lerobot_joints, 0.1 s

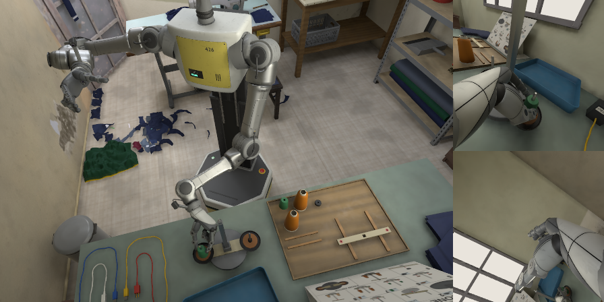R joints 26 79 -3 126 -104 22 -66, 532 -184 606, 23 97 8, 97 -22 -5, 104, tips 9 -10 133, 25 112 135, 7 113 135, -11 113 131. L joints 26 2 -29 70 -45 -85 150, 719 196 81, 76 8 -65, 9 -100 -1, 14, tips 15 -29 134, 17 -71 135, 7 -48 67, -12 -47 60. Torso joints 823. Base. Camera 965 495 1104, -54 -29 -79, -37 92 -9
{"right_j1.pos": 26.3, "right_j2.pos": 79.3, "right_j3.pos": -2.9, "right_j4.pos": 125.9, "right_j5.pos": -104.3, "right_j6.pos": 22.4, "right_j7.pos": -65.8, "right_grip.pos": 100, "right_thumb_x.pos": 8.8, "right_thumb_y.pos": -10.0, "right_thumb_z.pos": 133.1, "right_index_x.pos": 24.9, "right_index_y.pos": 112.2, "right_index_z.pos": 134.9, "right_middle_x.pos": 6.5, "right_middle_y.pos": 112.7, "right_middle_z.pos": 135.3, "right_ring_x.pos": -11.4, "right_ring_y.pos": 113.1, "right_ring_z.pos": 131.4, "left_j1.pos": 25.8, "left_j2.pos": 2.1, "left_j3.pos": -29.3, "left_j4.pos": 69.6, "left_j5.pos": -44.5, "left_j6.pos": -84.6, "left_j7.pos": 149.7, "left_grip.pos": 14, "left_thumb_x.pos": 15.1, "left_thumb_y.pos": -29.1, "left_thumb_z.pos": 133.6, "left_index_x.pos": 16.9, "left_index_y.pos": -71.1, "left_index_z.pos": 135.4, "left_middle_x.pos": 7.3, "left_middle_y.pos": -48.4, "left_middle_z.pos": 67.5, "left_ring_x.pos": -11.6, "left_ring_y.pos": -46.9, "left_ring_z.pos": 60.2, "t1.pos": 823.5, "forward.pos": 0.0, "left.pos": 0.0, "turn_left.pos": 0.0}

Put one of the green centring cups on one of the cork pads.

{"right_j1.pos": 26.3, "right_j2.pos": 79.3, "right_j3.pos": -2.9, "right_j4.pos": 125.9, "right_j5.pos": -104.3, "right_j6.pos": 22.4, "right_j7.pos": -65.8, "right_grip.pos": 100, "right_thumb_x.pos": 8.8, "right_thumb_y.pos": -9.9, "right_thumb_z.pos": 133.1, "right_index_x.pos": 24.9, "right_index_y.pos": 112.2, "right_index_z.pos": 134.9, "right_middle_x.pos": 6.5, "right_middle_y.pos": 112.7, "right_middle_z.pos": 135.4, "right_ring_x.pos": -11.4, "right_ring_y.pos": 113.0, "right_ring_z.pos": 131.4, "left_j1.pos": 25.9, "left_j2.pos": 2.1, "left_j3.pos": -29.2, "left_j4.pos": 69.6, "left_j5.pos": -44.3, "left_j6.pos": -84.8, "left_j7.pos": 149.3, "left_grip.pos": 0, "left_thumb_x.pos": 15.6, "left_thumb_y.pos": -36.6, "left_thumb_z.pos": 132.1, "left_index_x.pos": 17.4, "left_index_y.pos": -63.6, "left_index_z.pos": 133.4, "left_middle_x.pos": 7.3, "left_middle_y.pos": -48.4, "left_middle_z.pos": 67.4, "left_ring_x.pos": -11.6, "left_ring_y.pos": -46.9, "left_ring_z.pos": 60.2, "t1.pos": 823.4, "forward.pos": 0.0, "left.pos": 0.0, "turn_left.pos": 0.0}
